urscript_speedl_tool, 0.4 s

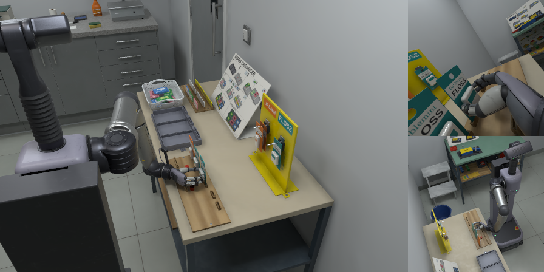R -27 856 973, 95 8 30, 30 0 -95, 37, tips 13 14 105, 20 64 105, 5 64 106, -8 34 56. Base. Camera 1744, -1 57 82, 100 1 0

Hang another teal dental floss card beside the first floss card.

speedl(in_tool([0.035, 0.000, 0.001, 0.00, -0.04, -0.01]), a=5)
rq_move(191)
set_thumb([0.002, 0.025, -0.007])
set_index([-0.002, -0.016, -0.002])
set_middle([0.000, -0.015, -0.005])
set_ring([0.000, 0.000, -0.006])
set_base([0.000, 0.000, 0.000])
